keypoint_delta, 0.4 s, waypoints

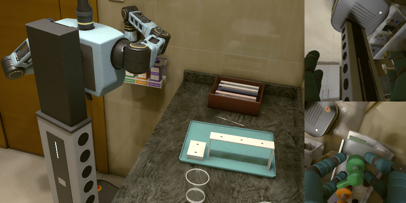R -104 696 1676, 0 100 0, -2 0 100, 27, tips 18 -21 131, 19 22 131, -19 22 131, -19 -22 131. L -370 860 1489, 7 82 -56, 99 -13 -7, 112, tips 19 66 131, 19 -66 131, -19 -66 131, -19 66 131. Base. Camera 1644, 1 51 86, 100 -1 0

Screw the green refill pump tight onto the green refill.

R500500500545500523455500477t500500500i500500501m500500500r500500500 L500500500 B500499500
